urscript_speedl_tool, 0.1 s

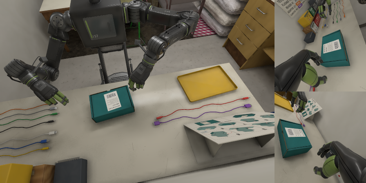R -403 585 318, 20 97 -14, 81 -24 -53, 36, tips 14 21 125, 23 73 125, 7 72 125, -10 41 66, -21 40 59. L -25 588 403, -1 100 0, 73 1 68, 42, tips 14 -18 125, 24 -75 126, 7 -75 125, -10 -40 66, -21 -39 59. Base. Camera 755, -4 85 52, 100 5 0

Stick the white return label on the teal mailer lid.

speedl(in_tool([0.002, 0.003, 0.000, 0.00, 0.00, 0.00]), a=5) # right
rq_move(158) # right
set_thumb([0.000, 0.000, 0.000]) # right
set_index([0.000, 0.000, 0.000]) # right
set_middle([0.000, 0.000, 0.000]) # right
set_ring([0.000, 0.000, 0.000]) # right
set_little([0.000, 0.000, 0.000]) # right
speedl(in_tool([-0.002, 0.222, -0.064, -0.02, -0.10, -0.51]), a=5) # left
rq_move(144) # left
set_thumb([0.000, 0.000, 0.000]) # left
set_index([0.000, 0.000, 0.000]) # left
set_middle([0.000, 0.000, 0.000]) # left
set_ring([0.000, 0.000, 0.000]) # left
set_little([0.000, 0.000, 0.000]) # left
set_base([0.000, 0.000, 0.00])
